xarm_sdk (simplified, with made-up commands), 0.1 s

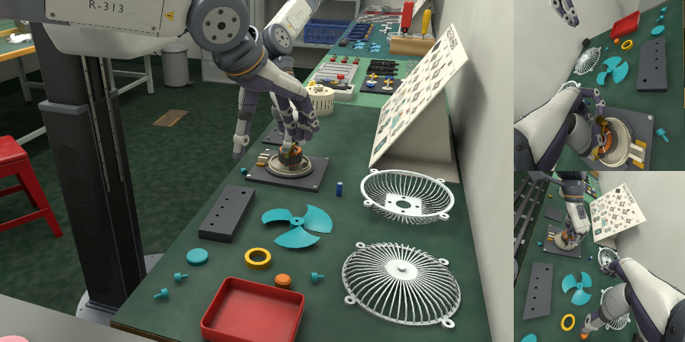R 458 -259 193, 0 -1 -100, 49 87 0, 96, tips 15 -12 123, 21 106 124, 4 106 125, -13 107 122, -28 104 102. L 431 -31 70, 2 3 -100, -69 72 0, 1, tips 8 -34 107, 28 -57 108, 7 -44 74, -10 -41 65, -21 -39 59. Base. Camera 628 -820 459, -28 83 -48, 95 32 0
right.set_servo_cartesian([457.7, -258.7, 193.3, -179.7, 0.3, 150.5])
right.set_gripper_position(850)
right.move_thumb(15.0, -12.0, 123.1)
right.move_index(21.1, 105.7, 124.2)
right.move_middle(4.0, 106.3, 125.3)
right.move_ring(-12.5, 106.7, 121.6)
right.move_little(-28.1, 104.4, 102.2)
left.set_servo_cartesian([431.0, -31.1, 70.1, 179.8, 2.1, -136.3])
left.set_gripper_position(9)
left.move_thumb(7.6, -34.3, 106.9)
left.move_index(27.5, -56.9, 107.6)
left.move_middle(6.7, -43.7, 73.7)
left.move_ring(-9.5, -41.1, 65.5)
left.move_little(-21.0, -39.0, 59.1)
base.move(0.0, 0.0, 0.0)

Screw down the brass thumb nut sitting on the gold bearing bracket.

right.set_servo_cartesian([458.2, -258.9, 193.0, -179.7, 0.3, 150.5])
left.set_servo_cartesian([431.4, -31.3, 69.9, 179.8, 2.0, -136.4])
left.set_gripper_position(59)
left.move_thumb(10.6, -30.3, 106.8)
left.move_index(26.5, -62.9, 107.6)
left.move_middle(6.7, -43.7, 73.3)
left.move_ring(-9.6, -41.2, 64.8)
left.move_little(-20.7, -39.0, 59.2)
base.move(0.0, 0.1, 0.0)
